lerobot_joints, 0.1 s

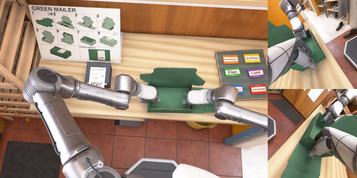R joints 37 51 -68 117 56 -43 -23, 505 -105 19, 19 1 -98, 0 100 1, 0, tips 19 45 121, 20 59 125, 7 48 68, -12 38 82. L joints 71 55 -111 117 55 -13 7, 487 102 39, 0 -3 -100, -7 100 -3, 2, tips 18 -40 121, 19 -67 123, 7 -49 68, -11 -46 61. Torso joints 817. Base. Camera 128 144 1246, 33 3 -94, 7 -100 -1
{"right_j1.pos": 37.1, "right_j2.pos": 50.7, "right_j3.pos": -68.5, "right_j4.pos": 117.0, "right_j5.pos": 56.0, "right_j6.pos": -42.8, "right_j7.pos": -23.5, "right_grip.pos": 0, "right_thumb_x.pos": 18.8, "right_thumb_y.pos": 45.0, "right_thumb_z.pos": 121.4, "right_index_x.pos": 19.9, "right_index_y.pos": 58.6, "right_index_z.pos": 125.3, "right_middle_x.pos": 7.2, "right_middle_y.pos": 48.5, "right_middle_z.pos": 67.5, "right_ring_x.pos": -12.1, "right_ring_y.pos": 38.0, "right_ring_z.pos": 82.1, "left_j1.pos": 71.1, "left_j2.pos": 54.6, "left_j3.pos": -111.4, "left_j4.pos": 117.0, "left_j5.pos": 55.1, "left_j6.pos": -13.3, "left_j7.pos": 6.6, "left_grip.pos": 2, "left_thumb_x.pos": 17.9, "left_thumb_y.pos": -39.6, "left_thumb_z.pos": 121.4, "left_index_x.pos": 19.2, "left_index_y.pos": -66.7, "left_index_z.pos": 122.9, "left_middle_x.pos": 6.6, "left_middle_y.pos": -48.8, "left_middle_z.pos": 67.7, "left_ring_x.pos": -10.8, "left_ring_y.pos": -46.1, "left_ring_z.pos": 61.0, "t1.pos": 817.1, "forward.pos": 0.0, "left.pos": 0.0, "turn_left.pos": 0.0}

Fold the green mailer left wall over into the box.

{"right_j1.pos": 37.6, "right_j2.pos": 50.4, "right_j3.pos": -68.8, "right_j4.pos": 115.9, "right_j5.pos": 57.5, "right_j6.pos": -42.8, "right_j7.pos": -24.1, "right_grip.pos": 0, "right_thumb_x.pos": 20.2, "right_thumb_y.pos": 61.1, "right_thumb_z.pos": 112.7, "right_index_x.pos": 21.4, "right_index_y.pos": 49.2, "right_index_z.pos": 121.0, "right_middle_x.pos": 7.2, "right_middle_y.pos": 48.3, "right_middle_z.pos": 67.5, "right_ring_x.pos": -11.6, "right_ring_y.pos": 40.9, "right_ring_z.pos": 89.4, "left_j1.pos": 69.8, "left_j2.pos": 53.7, "left_j3.pos": -111.6, "left_j4.pos": 115.3, "left_j5.pos": 54.8, "left_j6.pos": -12.6, "left_j7.pos": 6.1, "left_grip.pos": 0, "left_thumb_x.pos": 20.0, "left_thumb_y.pos": -62.8, "left_thumb_z.pos": 111.0, "left_index_x.pos": 22.6, "left_index_y.pos": -44.7, "left_index_z.pos": 110.6, "left_middle_x.pos": 6.7, "left_middle_y.pos": -48.2, "left_middle_z.pos": 68.4, "left_ring_x.pos": -10.8, "left_ring_y.pos": -46.2, "left_ring_z.pos": 60.6, "t1.pos": 816.0, "forward.pos": 0.0, "left.pos": -0.2, "turn_left.pos": 0.0}
